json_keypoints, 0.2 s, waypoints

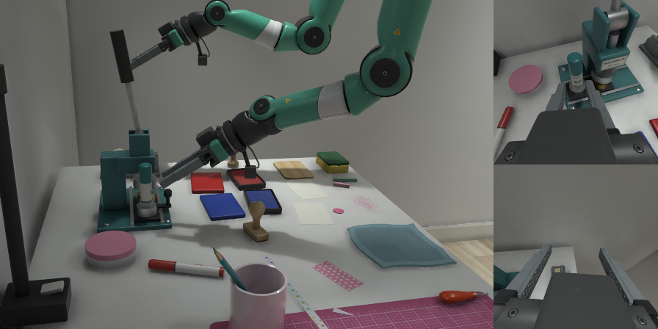R 534 -200 282, 84 0 -54, 0 -100 0, 80. L 421 109 104, 82 -1 -57, -1 -100 0, 33. Base. Camera 318 1036 491, -6 -93 -35, -100 4 5
{"right": {"points": [433.5, -199.6, 346.5, 534.5, -149.7, 281.7, 534.4, -249.7, 281.7]}, "left": {"points": [322.6, 110.1, 173.0, 420.5, 82.1, 104.2, 421.2, 135.2, 104.0]}, "base": [0.0, 0.0, 0.000]}

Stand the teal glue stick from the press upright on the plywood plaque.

{"right": {"points": [433.6, -199.6, 346.5, 534.6, -149.6, 281.7, 534.6, -249.6, 281.7]}, "left": {"points": [354.9, 107.9, 158.8, 452.8, 79.5, 90.1, 453.6, 132.6, 89.9]}, "base": [-0.1, 0.3, 0.000]}
